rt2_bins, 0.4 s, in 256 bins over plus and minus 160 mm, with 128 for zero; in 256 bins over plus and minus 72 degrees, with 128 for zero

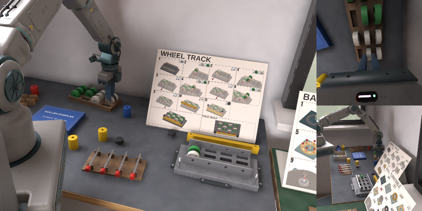R 589 -266 50, 0 0 -100, 82 -57 0, 13. Base. Camera -526 -219 648, 85 -20 -50, -19 -98 7

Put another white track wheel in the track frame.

0 123 124 164 128 128 128 241 128 128 128
